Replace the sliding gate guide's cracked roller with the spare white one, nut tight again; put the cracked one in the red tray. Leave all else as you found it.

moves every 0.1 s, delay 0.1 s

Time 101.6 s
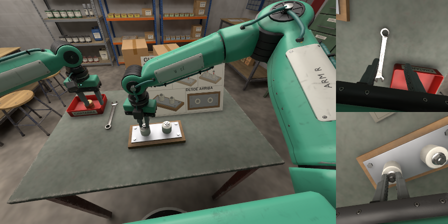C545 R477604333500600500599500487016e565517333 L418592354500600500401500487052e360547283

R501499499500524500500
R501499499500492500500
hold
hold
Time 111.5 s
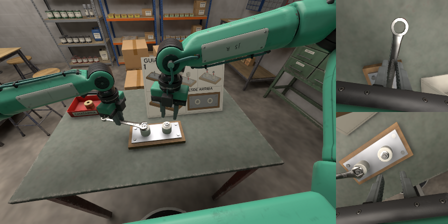C545 R503585329500600500598500478033e594508323 L448603338500600500524500597017e368554293

L504498506501508500500
L504498506501508500500
L504498507501508500500
L505498507501508500500
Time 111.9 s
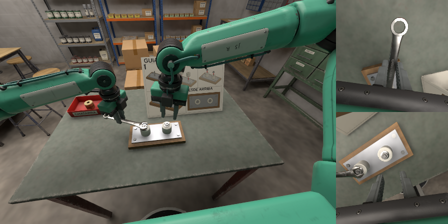C545 R503585329500600500598500478033e594508323 L449603341500600499532500595017e369554295

L505498507501508500500
L505498506501507500500
L504498504501506500500
L504498504501505500500
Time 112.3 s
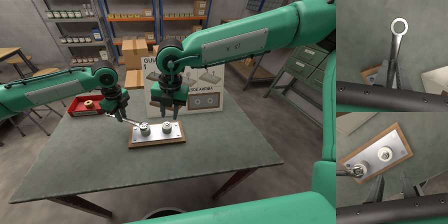C545 R503585329500600500598500478033e594508323 L450603343500600499540501591017e371554296

L505498504502506500500
L505498505502506500500
L505498507501507500500
L502499500500500500500
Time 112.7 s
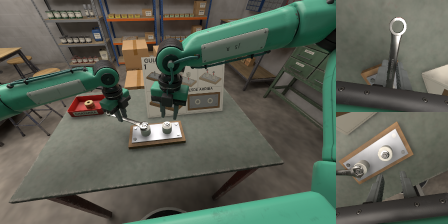C545 R503585329500600500598500478033e594508324 L450603343500600499543501590017e372554297

hold
hold
hold
hold
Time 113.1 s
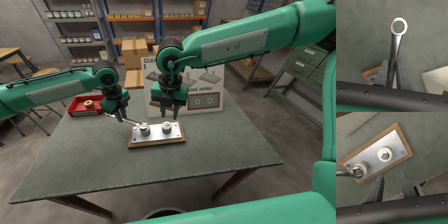C545 R503585329500600500598500478033e594508323 L450603343499600498541502591017e371554297

hold
L502498501501501500500
L501498498502497500500
L498498495502493500500
L490498495501494499500
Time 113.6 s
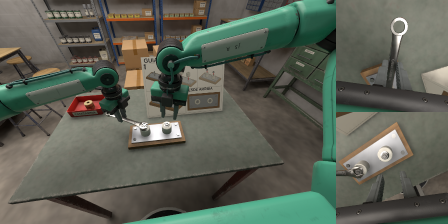C545 R503585329500600500598500478033e594508323 L449603342499600499539501592017e371554296

L481496498500496499500
L476487500500498500500
L476478502500497500500
L481481505500488500500
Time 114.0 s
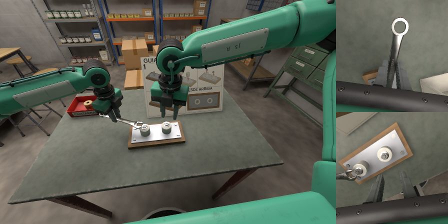C545 R503585329500600500598500478033e594508323 L443601342500600500533500594017e366554291

L487492508500479500500e497494496
L490502511500470501500
L492507513500463500500
L493510514501460500500
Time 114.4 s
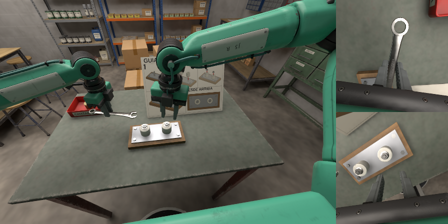C545 R503585329500600500598500478033e594508323 L436597345500600500504500600017e363552288

L492511514501460500500
L492510513500459500500e502504503
L492510513500460499500e502502502
L492510514501460499500e502503503
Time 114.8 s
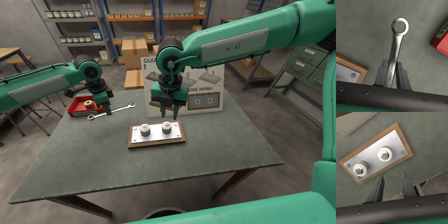C545 R503586329500600500598500478033e594508323 L432603351499600500446500584017e364554289

L492510514500459500500e503505503
L492508514500459500500
L492511513500460500500
L493508513501462500500
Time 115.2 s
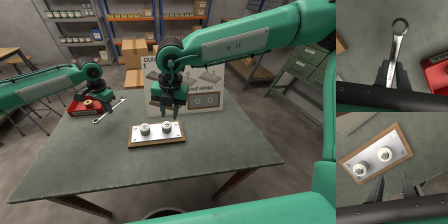C545 R503584329500600500598500478033e594508323 L428606358500600499408500538017e365554290

L493512511501466500500
L495520508501477500500e502507503
L498527504501488500500
L500526500
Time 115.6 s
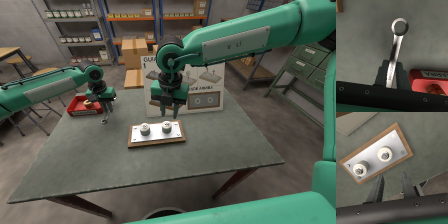C545 R503584329500600500598500478033e594508323 L425613363500600500400500491017e366557292

L501518499
L500508499500500500500
hold
L500500499
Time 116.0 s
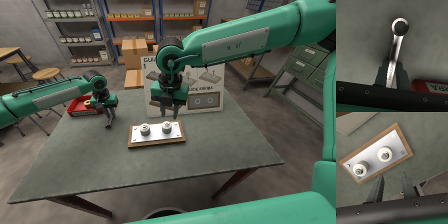C545 R503585329500600500598500478033e594508323 L425622363500600500401500487017e366561292

hold
L500500499500500500520
hold
R502498498500500500506 L501498499500500500515
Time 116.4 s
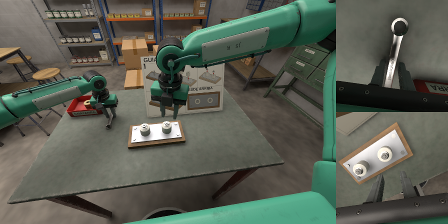C545 R503585329500600500598500478033e594508323 L425622363500600500401500487036e366561292

R509494495 L501490499
R517489490500500500511 L501479499501500500510
R529482484 L501464499
R537477480501500500505 L501454499500500500504e503480503
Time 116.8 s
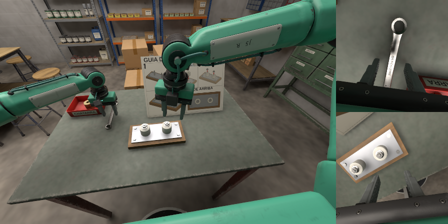C545 R508582326500600499598500478051e598507321 L425616363500600500401500487051e366560291

R540476479 L502451499e504477504
R538477480 L502453499
R530482484 L500465499
R519489489 L500477499
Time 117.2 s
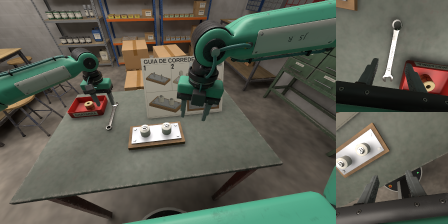C545 R524574318499600501598501478056e614507311 L425598363500600501401500487055e366553292

R509494494 L500488500
hold
L500499499
R500499499
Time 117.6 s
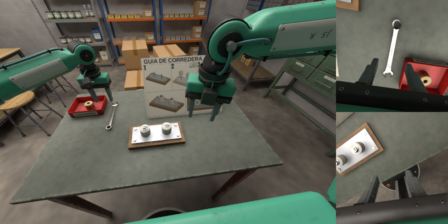C545 R527572316500600500598501478056e620507307 L425594363500600500401500487055e367550292

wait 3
R499499499 L499499498
hold
L500499499
hold
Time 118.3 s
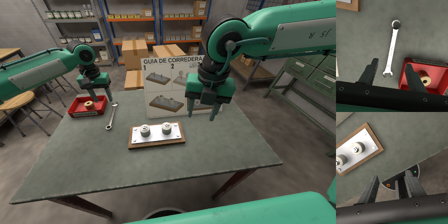C545 R527572316500600500598500478056e620507307 L425594363500600500401500487055e367550292

hold
hold
hold
hold
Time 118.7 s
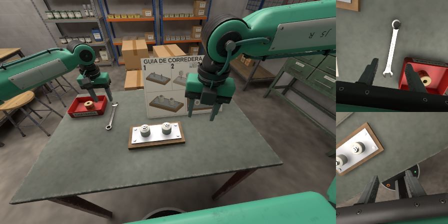C545 R527572316500600500598500478056e620507307 L425594363500600500401500487055e367550292

hold
hold
hold
hold
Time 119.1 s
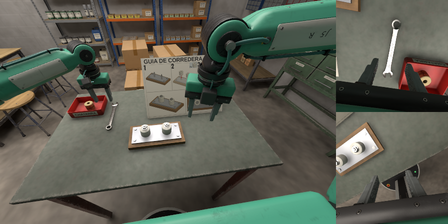C545 R527572316500600500598500478056e620507307 L425594363500600500401500487055e367550292

done
